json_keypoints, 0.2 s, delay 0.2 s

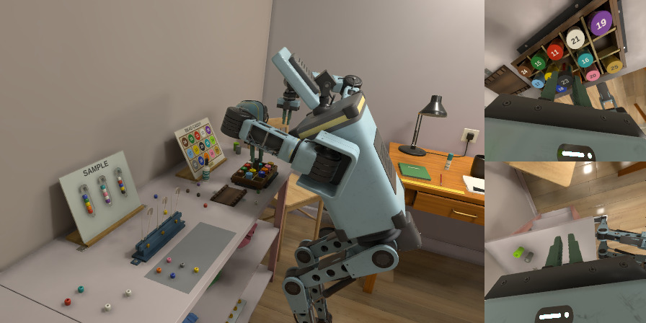R 380 -424 183, 1 -1 -100, -100 2 -1, 13. L 405 -65 88, -12 12 -99, -70 -71 -1, 28. Base. Camera -43 1348 677, 32 -87 -38, -92 -37 8
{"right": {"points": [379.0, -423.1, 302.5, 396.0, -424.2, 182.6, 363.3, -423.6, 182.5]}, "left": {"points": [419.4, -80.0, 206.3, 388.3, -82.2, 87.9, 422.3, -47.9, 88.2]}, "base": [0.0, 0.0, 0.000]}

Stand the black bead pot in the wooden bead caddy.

{"right": {"points": [379.1, -423.1, 302.4, 396.1, -424.1, 182.5, 363.3, -423.6, 182.4]}, "left": {"points": [418.9, -81.2, 175.5, 389.7, -81.2, 57.2, 419.7, -51.1, 57.5]}}
